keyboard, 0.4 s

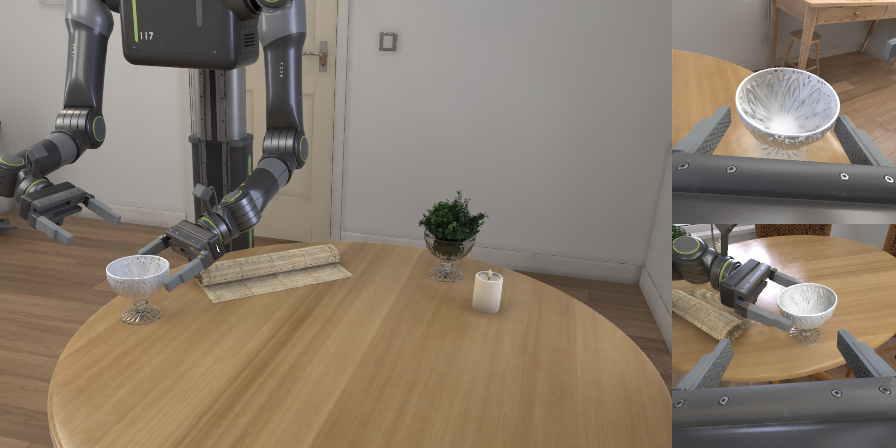R -439 421 1119, 86 34 -38, -41 0 -91, 110. L -309 472 1041, -65 34 -68, -72 0 69, 110. Camera 548, 1 34 94, 100 -3 0

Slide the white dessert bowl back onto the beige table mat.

L> a16 f6 s16
